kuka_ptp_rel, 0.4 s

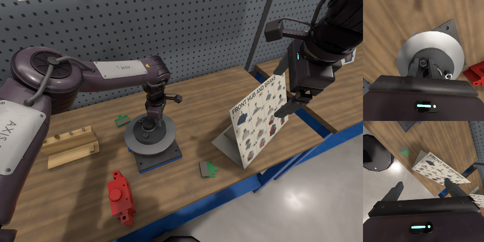R joints 154 52 -122 121 -82 27 -107, 444 -236 453, 29 0 -96, 94 -19 28, 110. L joints 96 5 -129 55 -60 26 -136, 610 96 137, 0 0 -100, -98 20 0, 25. Torso joints 863. Base. Head 0 50. Camera 134 -2 719, 63 0 -77, 0 -100 0

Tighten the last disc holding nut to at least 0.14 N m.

L: PTP_REL {A1 -2.67, A2 0.74, A3 6.00, A4 -2.72, A5 -5.02, A6 -4.05, A7 19.95}
